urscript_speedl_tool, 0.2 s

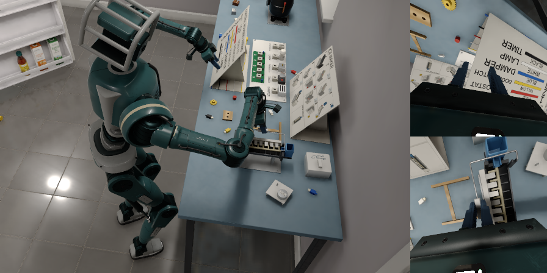R 330 1222 1082, 36 93 -5, -13 0 -99, 11. L 131 1198 1487, 58 81 9, -13 -2 99, 44. Base. Camera 1371, 5 76 64, 100 -6 0

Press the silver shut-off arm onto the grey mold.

speedl(in_tool([-0.011, -0.003, 0.029, -0.03, 0.00, -0.02]), a=5) # right
rq_move(255) # right
speedl(in_tool([0.000, 0.000, 0.000, 0.00, 0.00, 0.00]), a=5) # left
rq_move(152) # left
set_base([0.000, 0.000, 0.00])
